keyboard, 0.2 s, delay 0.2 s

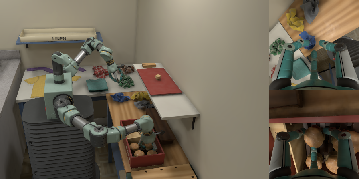R 140 1109 1276, 16 95 28, -33 32 -89, 52, tips 0 -34 146, 31 18 146, -28 15 145. L -87 925 1807, 37 93 4, 12 0 -99, 32, tips 0 24 146, 21 -12 146, -20 -12 146. Base. Camera 1156, 2 49 87, 100 -4 0

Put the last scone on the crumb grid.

R> x15 thumb 0 -4 1 index 3 3 1 middle -4 1 0
